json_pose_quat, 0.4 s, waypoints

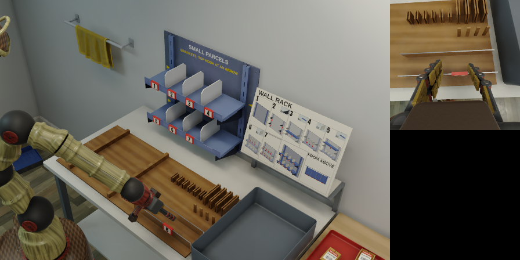R 486 -116 118, 49 23 -84, 41 -91 -1, 61. Camera 92 -1260 1425, 33 73 -60, 91 -41 1
{"arm": {"position": [0.486, -0.116, 0.118], "rotation": [0.063, -0.939, -0.201, -0.273], "gripper": 0.061}}

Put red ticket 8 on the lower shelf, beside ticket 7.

{"arm": {"position": [0.475, -0.135, 0.086], "rotation": [0.059, -0.940, -0.200, -0.268]}}
